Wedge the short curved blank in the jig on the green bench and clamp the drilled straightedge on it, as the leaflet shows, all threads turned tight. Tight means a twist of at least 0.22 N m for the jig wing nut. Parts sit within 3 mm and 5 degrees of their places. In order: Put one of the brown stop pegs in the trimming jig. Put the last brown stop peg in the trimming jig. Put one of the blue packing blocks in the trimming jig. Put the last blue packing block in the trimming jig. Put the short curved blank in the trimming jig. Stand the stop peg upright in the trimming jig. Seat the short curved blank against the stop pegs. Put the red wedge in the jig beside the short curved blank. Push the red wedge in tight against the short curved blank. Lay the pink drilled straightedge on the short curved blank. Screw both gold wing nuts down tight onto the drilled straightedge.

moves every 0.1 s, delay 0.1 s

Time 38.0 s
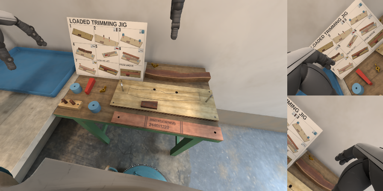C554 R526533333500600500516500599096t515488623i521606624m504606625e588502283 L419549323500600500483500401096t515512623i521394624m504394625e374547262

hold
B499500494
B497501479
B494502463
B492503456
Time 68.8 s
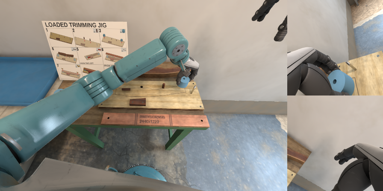C554 R588533332500600500516500599096t515488623i524605624m506606625e627516257 L555594340499600500412499453042t516484624i524427626m506426625e469565305

L519503505e514486500
hold
hold
hold
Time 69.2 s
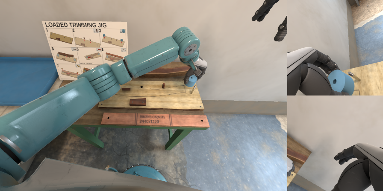C554 R588533332500600500516500599096t515488623i524605624m506606625e627516257 L560595341500600500412500452042t516484624i524427626m506426625e473562305

L500500501500500499500
hold
L502500499
L510500497e508492500
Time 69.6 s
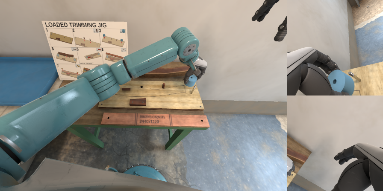C554 R588533332500600500516500599096t515488623i524605624m506606625e627516257 L561595341500600500412500452042t516484624i524427626m506426625e473562305

L517499495e513485500
L520499495e516483498
L518500495e515486497
L510502497e508491499
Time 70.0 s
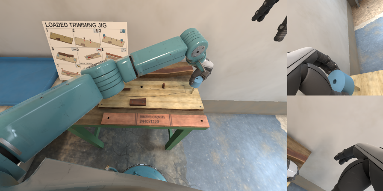C554 R588534332500600500516500599096t515488623i524605624m506606625e627516257 L568595339500600500412500452042t516484624i524427626m506426625e479556305

L503504499e502496501
L500505500e499498502
L500506500e499499501
L500507500t500479496e499499501
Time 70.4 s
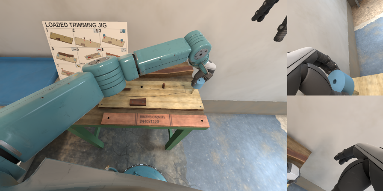C554 R588533332500600500516500599096t515488623i524605624m506606625e627516257 L569597339500600500412500452042t516484624i524427626m506426625e479555305

L500508500e499499501
L499510500e499500501
L500510501
L500511500t501483497i499509498m500507498e500501500
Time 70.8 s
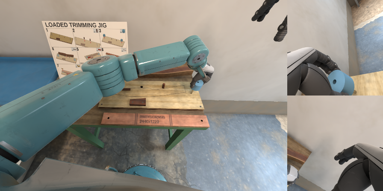C554 R588534332500600500516500599096t515488623i524605624m506606625e627516257 L569601339500600500412500452042t515484624i524427626m506426625e479555305

L500513499t501485497i499508498m500506498
L500516500t501484497m500507498e500500500
L500519501t502481497i499509498m500508498e501499500
L500517500t502479496i499511498m500509498e502499500
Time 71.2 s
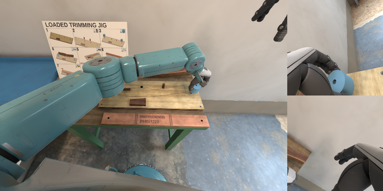C554 R588534332500600500516500599096t515488623i524605624m506606625e627516257 L569607339500600500412500452043t515484624i524427625m506426625e479555305

L500515500e502503499
L500511500
L500508500
L500505500
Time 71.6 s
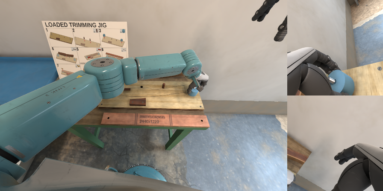C554 R588533332500600500516500599096t515488623i524605624m506606625e627516257 L569612339500600500412500452042t515484624i524427625m506426625e479556304

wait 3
Lt501486498i499507498m500506498
Lt500497500i500502500m500501500
Lt500501500i500499500m500499500
Lt500501500i500499500m500499500
